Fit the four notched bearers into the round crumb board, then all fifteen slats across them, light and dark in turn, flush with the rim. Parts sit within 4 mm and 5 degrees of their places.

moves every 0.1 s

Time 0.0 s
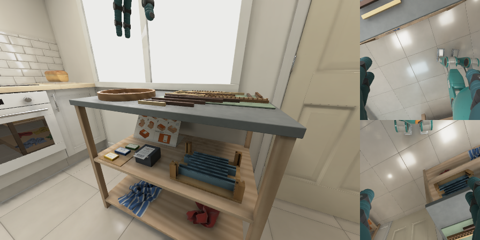C519 R531453270500600501431499572126t500425646i512574647m488574647e588422229 L472468338500600500569499427126t500575645i512426647m488426647e405422307 E547519

hold
R499496499e499503505 L500496500
R498488499501500499500e497507512 L499488499501500499500e496497505
R498479499e494502513 L498479498e493493508
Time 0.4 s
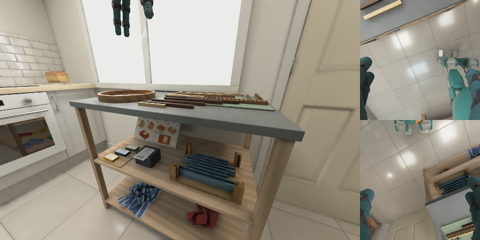C519 R530453269500600502431499572126t500425646i512574647m488574647e587427231 L471468337501600501569500427126t500575645i512426647m488426647e404424308 E547519

R498473498501500499500e492490505 L498473498501500499500e495490511
R498470498e491479496 L499470499e497490513
R499475499e492477492 L500475499e499495516
R500482500e493480490 L500482500e501505522
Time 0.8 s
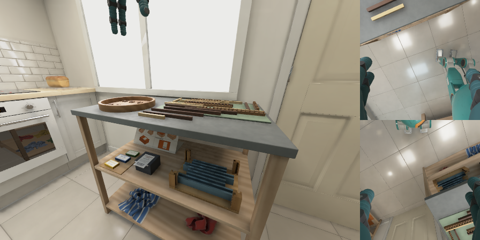C519 R529453267501600503431499572126t500425646i512574647m488574647e583432230 L470468336502600502569500427126t500575645i512426647m488426647e401433312 E547519

R501485501e493483488 L500485501499500500500e508529536
R502489503499500501500e493485486 L501490502e512531534
R504499505e497495491 L504500503498500502500e512515518
R504504503499500501500e500502497 L503505502e506503506
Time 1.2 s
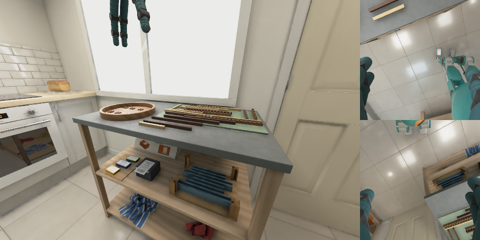C519 R529460268500600501431499573126t500425646i512574647m488574647e580436224 L470475336500600499569499427126t500575645i512426647m488426647e404451323 E547519

hold
hold
hold
hold
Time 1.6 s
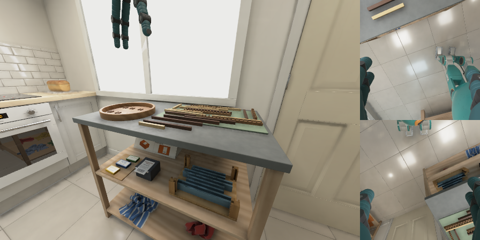C519 R530460268500600501431499573126t500425646i512574647m488574647e580437224 L470476336500600499569499427126t500575645i512426647m488426647e405452323 E547519

B502502502
B505507508
B509513514
B513519520
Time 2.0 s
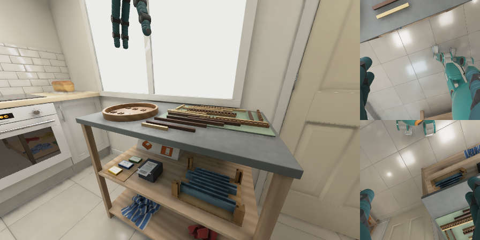C519 R530460268500600501431499573126t500425646i512574647m488574647e580437223 L470475336500600500568500427126t500575645i512426647m488426647e406451323 E547519

B517524526
B520528531
B522531534
B524534537
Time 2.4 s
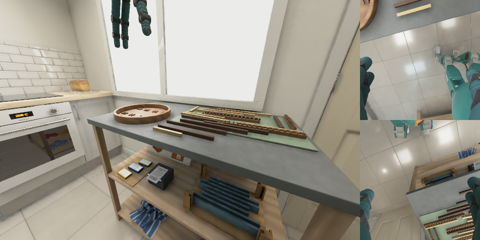C519 R530460268500600501431499572126t500425646i512574647m488574647e580437221 L470475336500600499568500427126t500575645i512426647m488426647e406451322 E547519

B525537539
B525537540
B525537539
B524535538
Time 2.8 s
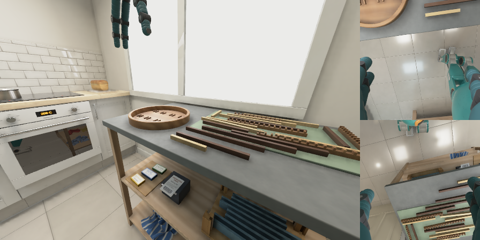C519 R530460268500600501431499572126t500425646i512574647m488574647e580437221 L470475336500600499568499427126t500575645i512426647m488426647e407451322 E547519

B523533536
B521530533
B518526528
B515521523
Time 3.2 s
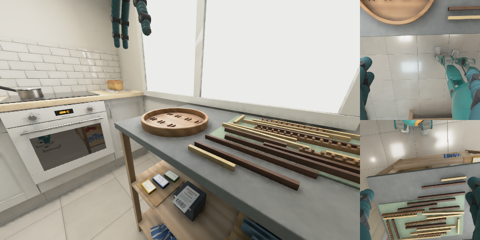C519 R530460268500600501431500573126t500425646i512574647m488574647e580436222 L470475336500600499568499427126t500575645i512426647m488426647e406451322 E547519

B512516518
B508510512
B503505505
hold
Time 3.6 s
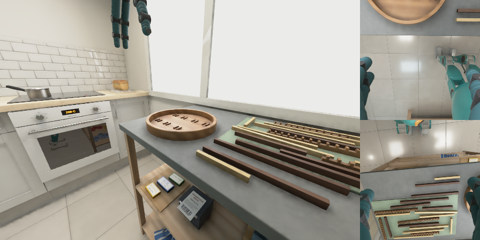C519 R530460268500600501431499573126t500425646i512574647m488574647e580436224 L470475336500600499568499427126t500575645i512426647m488426647e405451323 E547519

hold
hold
hold
hold
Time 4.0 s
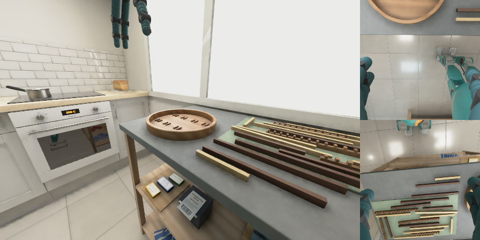C519 R530460268500600501431499572126t500425646i512574647m488574647e580437224 L470475336500600499568499427126t500575645i512426647m488426647e405451323 E547519

hold
hold
hold
B501501504
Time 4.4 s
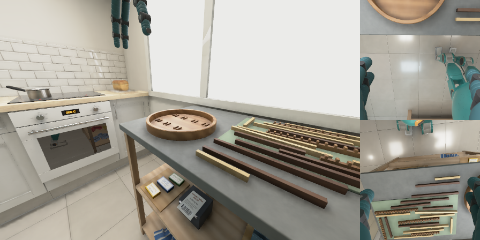C519 R530460268500600501431499573126t500425646i512574647m488574647e580437224 L470475336500600499568499427126t500575645i512426647m488426647e405451323 E547519

B503503512
B506505523
B509508533
B511511542
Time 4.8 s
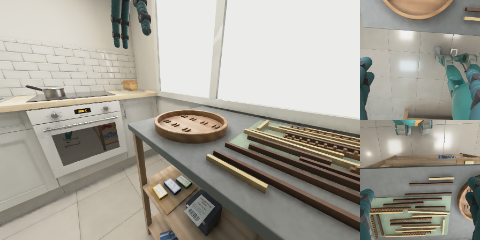C519 R530460268500600501431499573126t500425646i512574647m488574647e580437222 L470475336500600500568500427126t500575645i512426647m488426647e406451324 E547519

B514513550
B516515558
B517516565
B518518571
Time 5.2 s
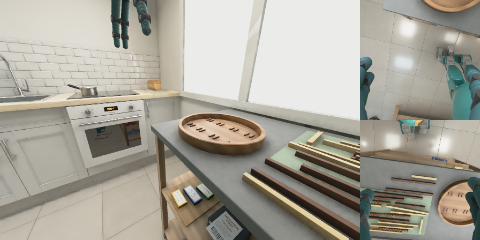C519 R530460268500600501431499572126t500425646i512574647m488574647e580437220 L470475336500600499568499427126t500575645i512426647m488426647e407451324 E547519

B519519575
B520520578
B520520580
B520521580
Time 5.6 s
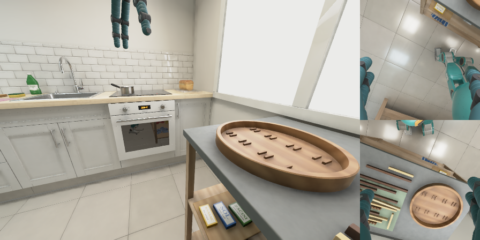C519 R530460268500600501431499572126t500425646i512574647m488574647e580437220 L470475336500600499568499427126t500575645i512426647m488426647e408451324 E547519

B520521579
R499500500 B520520577
B519518574
B517517568
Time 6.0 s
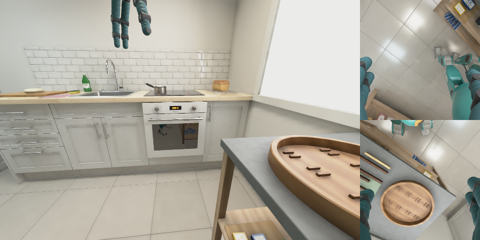C519 R530460268500600501431499572126t500425646i512574647m488574647e580437220 L470475336500600499568499427126t500575645i512426647m488426647e407451323 E547519

B516516562
B514514555
B512512547
B510509538
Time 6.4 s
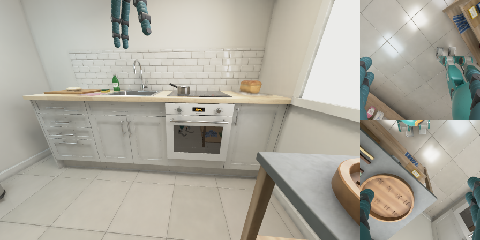C519 R530460268500600501431500573126t500425646i512574647m488574647e580437222 L470475336500600499568499427126t500575645i512426647m488426647e406451323 E547519

B508507529
B505504519
B502502509
L500500499
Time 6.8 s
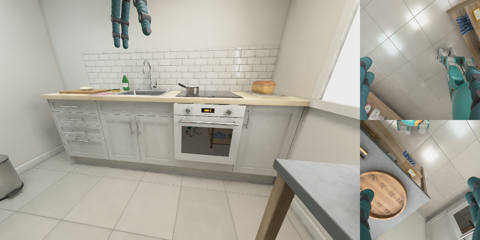C519 R530460268500600501431499573126t500425646i512574647m488574647e580437224 L470475336500600499568499427126t500575645i512426647m488426647e405451323 E547519

hold
hold
hold
hold
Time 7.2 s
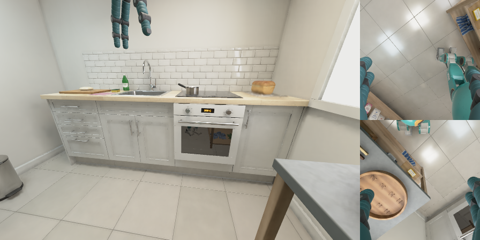C519 R530460268500600501431499572126t500425646i512574647m488574647e580437224 L470475336500600499568499427126t500575645i512426647m488426647e405451323 E547519

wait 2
E496501
E481503
E455506
E425510
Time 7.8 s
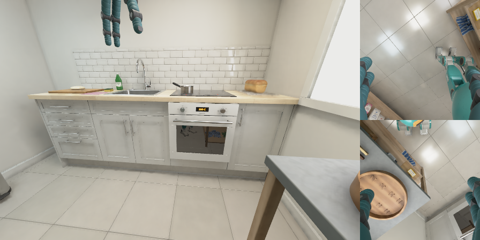C519 R527460270500600501426499567126t500425646i512574647m488574647e580436230 L462475334500600499573499432126t500575645i512426647m488426647e398451316 E543520

E395515
E370518
E351521
E340523
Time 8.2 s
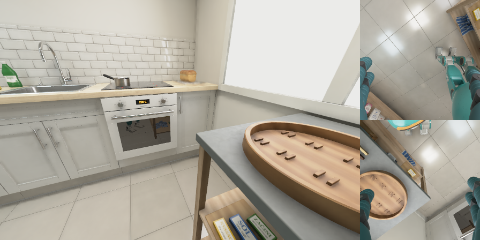C524 R503458277499600501403499523126t500425646i512574647m488574647e569435268 L415474301501600500597499477126t500575645i512426647m488426647e368450255 E514524

E337523
E343522
E356520
E377517
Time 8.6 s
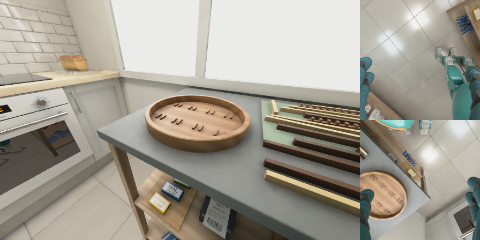C529 R471456267499600500410499456126t500425646i512574647m488574647e528433302 L388471231501600500590499544126t500575645i512426647m488426647e381447164 E475530

E404514
E437509
hold
hold
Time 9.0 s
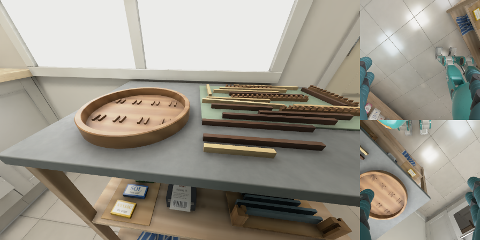C532 R460455255499600500430499429126t500425646i512574647m488574647e501432307 L394470193501600500570499571126t500575645i512426647m488426647e409446128 E455532

hold
hold
hold
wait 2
R505504507500504500500t500508500i500492500m500492500e510497508
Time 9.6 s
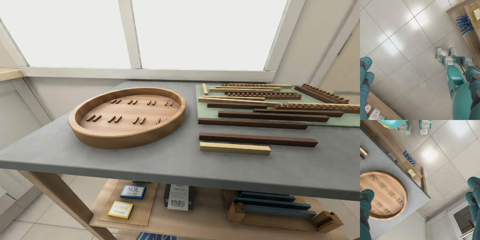C532 R459455255499600500431499428126t500425646i512573647m488573647e500432307 L394470191501600500569499572126t500575645i512426647m488426647e411446127 E454533

R512509517500508500500t500512500i500488500m500488500e523493518
R521516530500515500500t500511500i500489500m500489500e538492529
R528522540500520500500t500508499i500490499m500490499e545501535
R532525545500523500500t500507500i500489500m500489500e548511537
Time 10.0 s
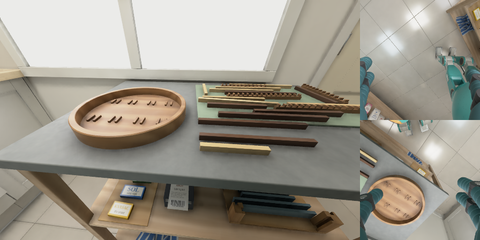C532 R469463269499600501415499447102t500439646i512558647m488558647e514430318 L394470191501600500569499572126t500575645i512426647m488426647e411446127 E454533

R533525545500523500500t500506500i500489500m500489500e550515533
R533526545499523499500t500506500i500488500m500488500e551517529
R533524545500523500500t500507500i500489500m500489500e554516524
R532526545500523499500t500508500i500489500m500489500e555517519
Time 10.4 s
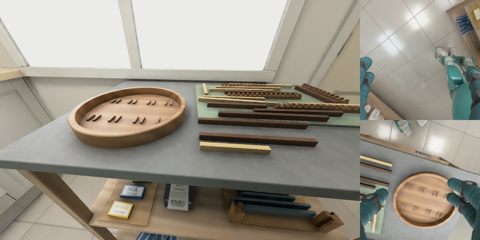C532 R483474289499600500402499479080t500447646i512544647m488544647e537437332 L394470191501600500569499572126t500575645i512426647m488426647e411446127 E454533

R533524545500523500500t500508500i500488500m500488500e558514512
R535525544500524500500t500509500i500488500m500488500e560513507
R536527542500524499500t500509500i500488500m500488500e559512502
R538526540500523499500t500509500i500488500m500488500e559509495
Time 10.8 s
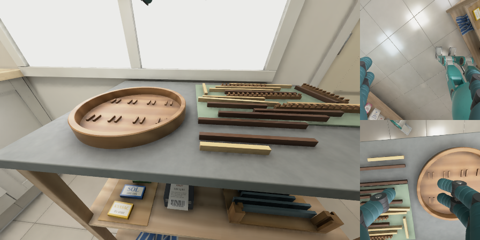C532 R498485308499600500401499515056t500458646i512531647m488531647e563443336 L394470191501600500569499572126t500575645i512426647m488426647e411446127 E454533

R539524538501523500500t500511500i500487500m500487500e560505489
R541525536500523500500t500512500i500489500m500489500
R543527534500523500500t500512500i500494500m500494500
R544525532500523500500t500513500i500496500m500496500
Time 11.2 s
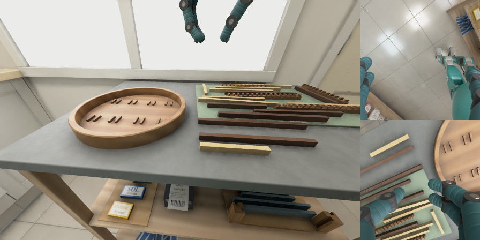C532 R516497324499600500412499548030t500472646i512519647m488519647e588445329 L394470191501600500569499572126t500575645i512426647m488426647e411446127 E454533

R546525530500523499500t500504499i500498499m500498499
R547525529500523499500t500507498i500492498m500492498
R547526528500523500500t500504500i500499500m500499500
R547525528501523500500
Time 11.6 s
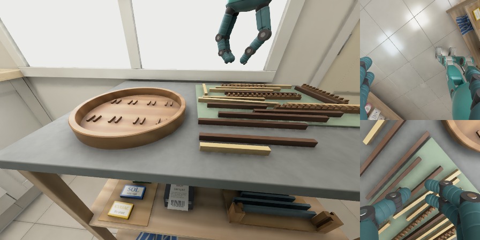C532 R536508337500600500434500575019t500479645i512515646m488515646e606440316 L394470191501600500569499572126t500575645i512426647m488426647e411446127 E454533

R548525529501523500500
R547525528500523500500t500502500
R547525528500523500500
R547525529500523500500
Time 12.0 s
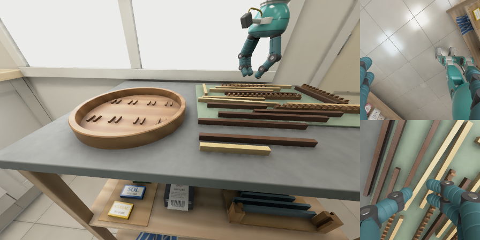C532 R555518348499600500460500591019t500481646i512517647m488517647e613436307 L394470191501600500569499572126t500575645i512426647m488426647e411446127 E454533

R548525529501523500500
R547525528501523499500
R545524526500522499500e501506503
R534519520500517500500
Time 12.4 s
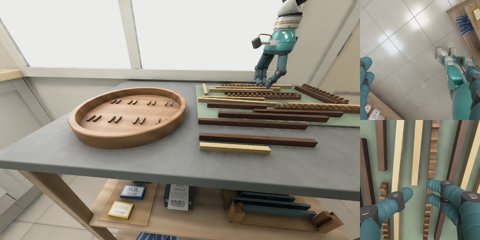C532 R577530362500600500496500600018t500481646i512517647m488517647e613436306 L394470191501600500569499572126t500575645i512426647m488426647e411446127 E454533

R522512514501511500500
R511506507
hold
R499500500500500500500
hold
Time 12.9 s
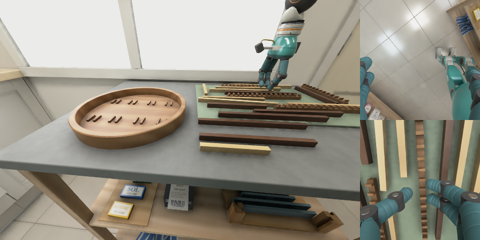C532 R581532364500600500503500600018t500481646i512517647m488517647e613437307 L394470191501600500569499572126t500575645i512426647m488426647e411446127 E454533

R500501500
R501508501
R502516502501499499500
R502519502
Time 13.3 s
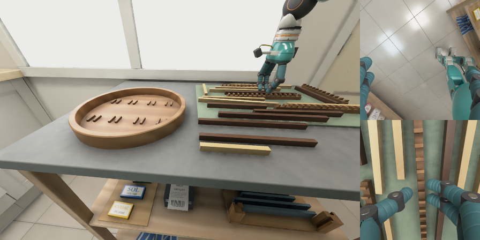C532 R581536365500600501502499600018t500481646i512517647m488517647e612438309 L394470191501600500569499572126t500575645i512426647m488426647e411446127 E454533

R501518501500500500500
R500513500
R500507500
R500503500
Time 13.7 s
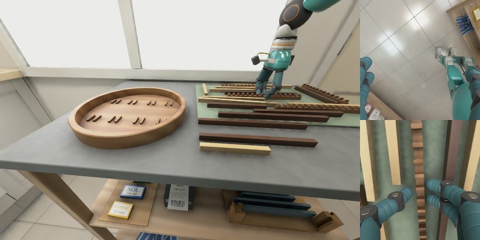C532 R582541365500600501502499600018t500481646i512517647m488517647e611440311 L394470191501600500569499572126t500575645i512426647m488426647e411446127 E454533

hold
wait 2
R500501500
R500502500
R500503500
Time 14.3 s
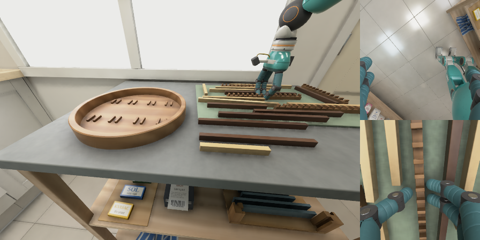C532 R582542365500600501502499600018t500481646i512517647m488517647e611440311 L394470191501600500569499572126t500575645i512426647m488426647e411446127 E454533

R500504500
R500504500
R500499500
Rm500502500
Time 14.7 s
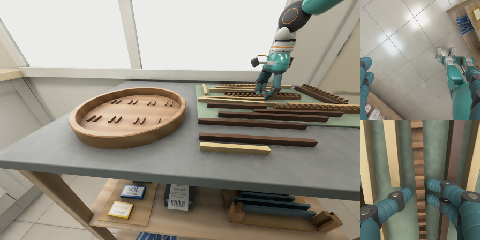C532 R582542365500600501502499600018t500481645i512517647m488516647e611440312 L394470191501600500569499572126t500575645i512426647m488426647e411446127 E454533

hold
R500500500
hold
hold
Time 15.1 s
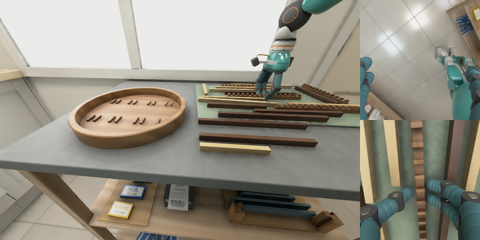C532 R582542365500600501502499600019t500481645i512517647m488517646e611440311 L394470191501600500569499572126t500575645i512426647m488426647e411446127 E454533

R501499500
R501498500
hold
hold
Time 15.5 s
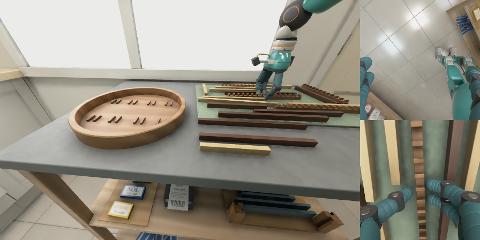C532 R582542365500600501502499600019t500481645i512517647m488518646e611440311 L394470191501600500569499572126t500575645i512426647m488426647e411446127 E454533

hold
Rt500505500i500495500m500495500
hold
Rt500505500i500495500
Rt500505500i500494500m500495500
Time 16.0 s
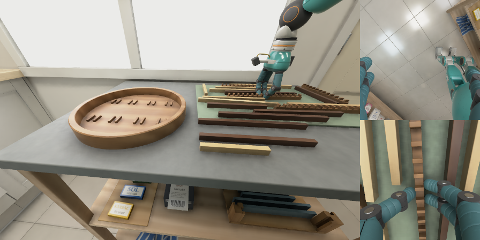C532 R582542365500600501502499600010t500486646i512513647m488513647e611440311 L394470191501600500569499572126t500575645i512426647m488426647e411446127 E454533

Rt500501500i500499500m500495500
Rt500502499i500498499m500499500
Rt500507497i500494497m500496498
Rt500512494i500490496m500493496
Rt500515493i500488495m500490495
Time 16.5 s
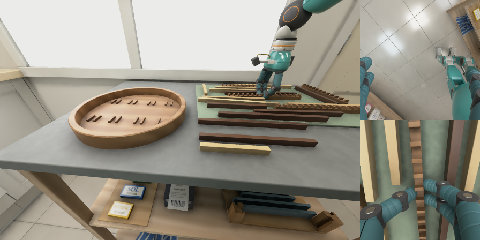C532 R582542365500600501502499600007t500487645i512511647m488512646e611440311 L394470191501600500569499572126t500575645i512426647m488426647e411446127 E454533

hold
R500498500t500513494
R500497500
R500492500
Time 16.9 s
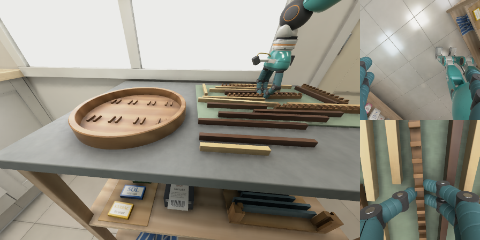C532 R582541365500600501502499600007t500487645i512511647m488512646e611440311 L394470191501600500569499572126t500575645i512426647m488426647e411446127 E454533

R500486500
R494474499500503500500
R485460497500509500500
R470461494500515500500
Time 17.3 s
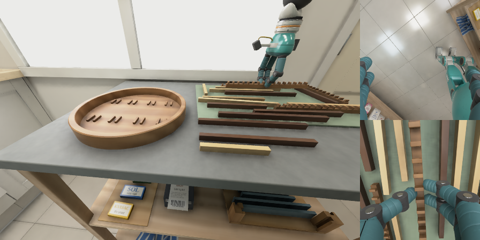C532 R577528364500600501511499599007t500487645i512511647m488512646e613437307 L394470191501600500569499572126t500575645i512426647m488426647e411446127 E454533

R453474491500519500500
R443488489499521500500
R439496489500521500500
R438500489500522500500
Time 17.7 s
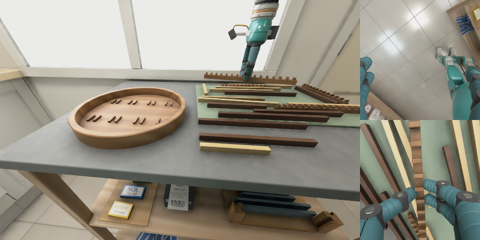C532 R553523359500600501541499591007t500487645i512511647m488512646e609439313 L394470191501600500569499572126t500575645i512426647m488426647e411446127 E454533

R439500488500522500500
R439500488500522500500
R439500489500522500500
R439501489500522501500e461520529
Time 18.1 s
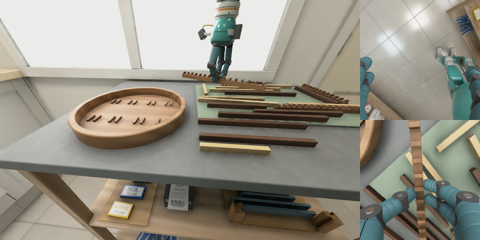C532 R526523354500600501568499573007t500487645i512511647m488512646e597449326 L394470191501600500569500572126t500575645i512426647m488426647e411446127 E454533

R439500488500522501500
R439500488500522500500
R439500488500522500500
R439500489500522501500
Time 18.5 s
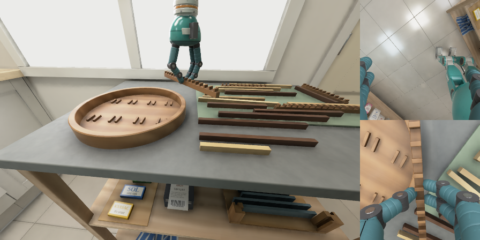C532 R503523349500600500586500551007t500487645i512511647m488512646e576457336 L394470191501600500569500572126t500575645i512426647m488426647e411446127 E454533

R439500489500522501500
R440502488500522500500
R440504488501522500500
R440508488501521500500
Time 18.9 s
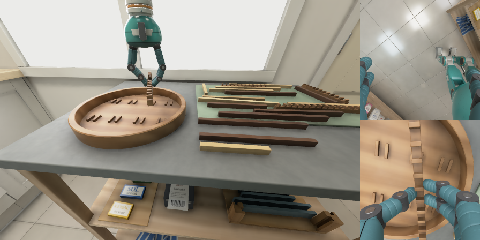C532 R473524342500600501599500517007t500487645i512511647m488512646e551463339 L394470191500600500569500572126t500575645i512426647m488426647e411446127 E454533

R442514489500521501500e443509492
R452516491500518501500e453508490
R467513494501513501500
R482510496500508500500
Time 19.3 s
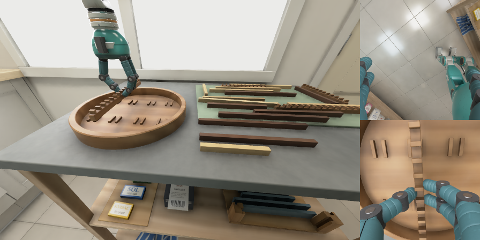C532 R455530339500600500600500493007t500487645i512511647m488511646e531468335 L394471191501600500569499572126t500575645i512426647m488426647e411446127 E454533

R493503499
hold
hold
hold
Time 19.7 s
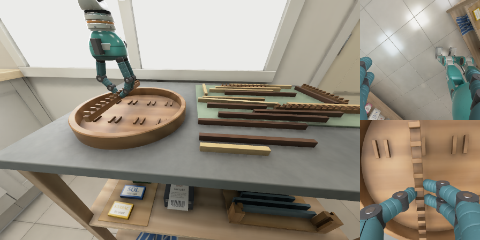C532 R454531338500600500600500492007t500487645i512511647m488511646e529468334 L394470191501600500569499572126t500575645i512426647m488426647e411446127 E454533

R501508499501500498500
R501515499501501496500
R500518499500501494500
R498516500500500493500
